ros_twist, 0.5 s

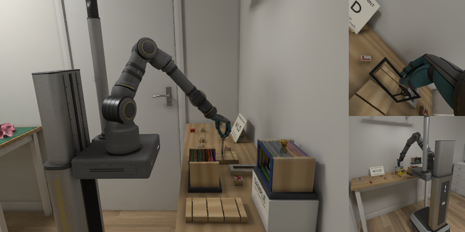R 473 222 927, 5 0 -100, 100 0 5, 0, tips 13 32 105, 20 46 105, 5 44 106. Base. Camera 344 -850 1296, -9 97 -24, 100 8 -5

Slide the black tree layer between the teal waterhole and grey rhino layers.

twist: {linear: {x: 0.000, y: 0.000, z: 0.050}, angular: {x: 0.00, y: 0.00, z: 0.00}}
gripper: {position: 0.000}
thumb: {thumb_x: 0.000, thumb_y: 0.000, thumb_z: 0.000}
index: {index_x: 0.000, index_y: 0.000, index_z: 0.000}
middle: {middle_x: 0.000, middle_y: 0.000, middle_z: 0.000}
cmd_vel: {linear: {x: 0.000, y: 0.000}, angular: {z: 0.000}}
